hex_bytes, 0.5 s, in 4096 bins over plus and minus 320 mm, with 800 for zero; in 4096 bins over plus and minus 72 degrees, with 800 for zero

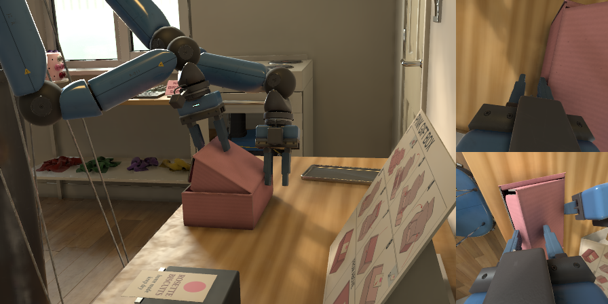R -45 298 1207, 26 96 -7, 93 -27 -24, 47. L 94 371 1176, -8 94 -34, -97 1 25, 28. Base. Camera 435, -1 25 97, 100 4 0

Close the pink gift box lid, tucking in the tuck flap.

7FE7C984671980B8057BB800800800800800800B09800800800
